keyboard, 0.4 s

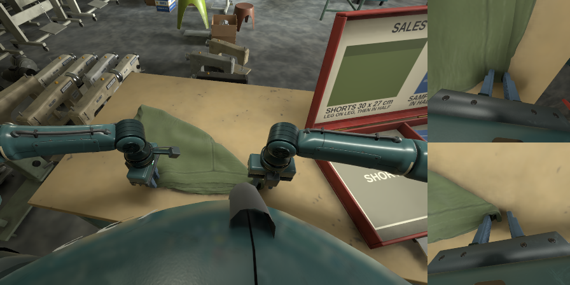R 146 527 258, 0 100 1, 99 0 -10, 35. L -183 536 275, 1 100 0, -10 0 -99, 20. Base. Head 8 52. Camera 556, 0 79 62, 100 0 0

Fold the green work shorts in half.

L> f1 s1 x20
